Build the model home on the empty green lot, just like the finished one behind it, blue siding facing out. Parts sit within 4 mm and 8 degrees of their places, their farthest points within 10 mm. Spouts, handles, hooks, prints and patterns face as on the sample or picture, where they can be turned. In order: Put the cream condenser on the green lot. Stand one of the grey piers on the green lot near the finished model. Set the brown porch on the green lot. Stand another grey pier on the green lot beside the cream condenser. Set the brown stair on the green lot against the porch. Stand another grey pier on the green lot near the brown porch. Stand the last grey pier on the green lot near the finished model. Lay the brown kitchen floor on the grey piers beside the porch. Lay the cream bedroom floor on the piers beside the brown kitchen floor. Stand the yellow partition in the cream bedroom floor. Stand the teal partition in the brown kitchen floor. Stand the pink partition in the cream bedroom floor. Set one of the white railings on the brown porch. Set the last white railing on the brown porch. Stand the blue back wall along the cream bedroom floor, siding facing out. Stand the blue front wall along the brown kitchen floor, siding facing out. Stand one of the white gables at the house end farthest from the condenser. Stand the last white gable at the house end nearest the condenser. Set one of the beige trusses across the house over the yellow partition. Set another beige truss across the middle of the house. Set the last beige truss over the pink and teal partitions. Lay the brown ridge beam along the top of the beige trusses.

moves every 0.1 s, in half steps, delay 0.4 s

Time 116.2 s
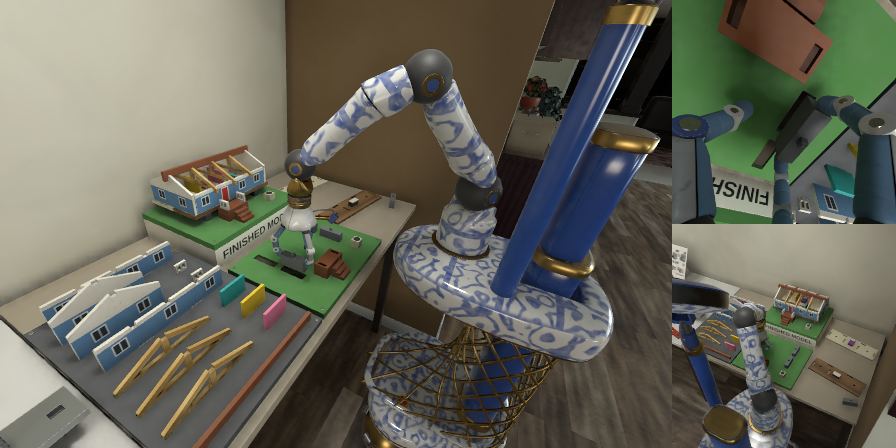C531 R483629416499600495453495412078t500456646i544521646m457520646e546514412

hold
R498500499
R498502499
R498506499499500502500
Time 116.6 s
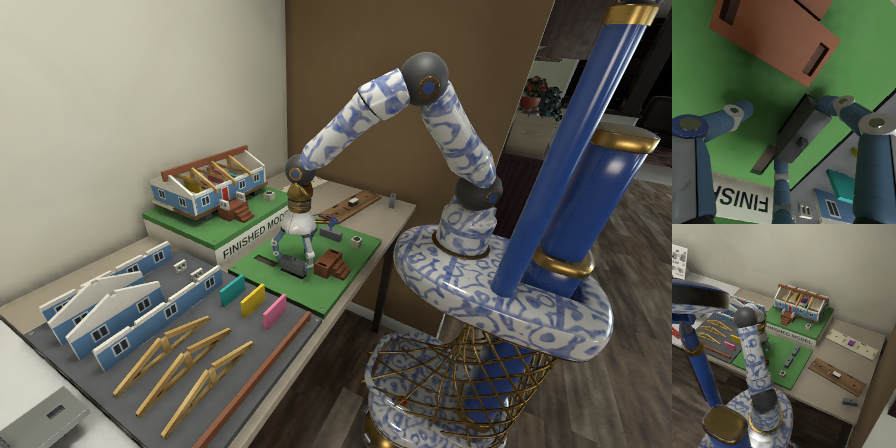C531 R483631416498600494453494412078t500456646i544521646m457520646e545515413

R500510500
R500512500
R500512500
R500510500
R500512500
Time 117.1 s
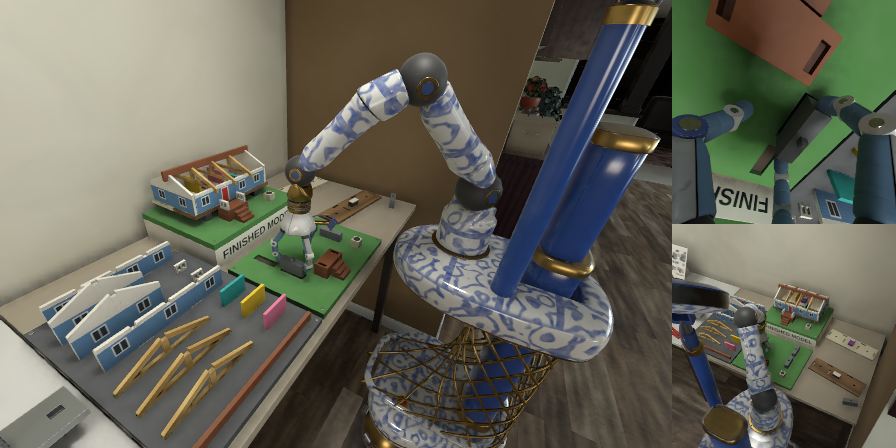C531 R483632416497600494453493412078t500456646i544521646m457520646e544515413

R500516500
R500518500m510499500
R502520501
R502520501
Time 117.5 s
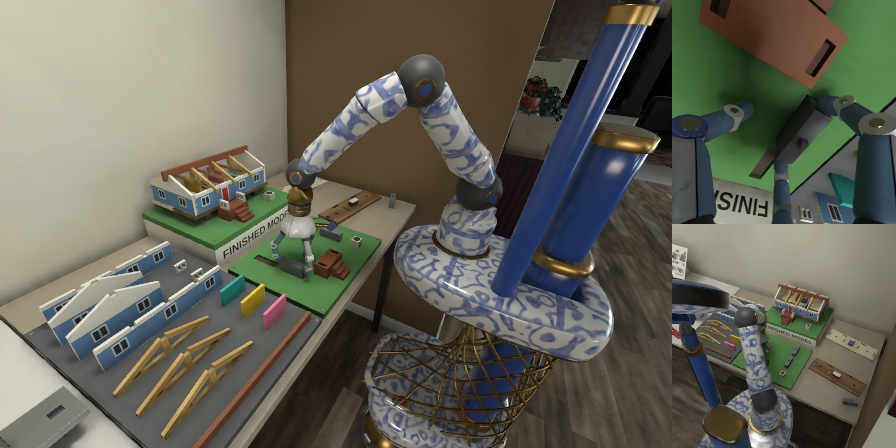C531 R482634416497600493453493412078t500456646i544521646m457520646e543516413

R502524501
R500522500
R502518501
hold
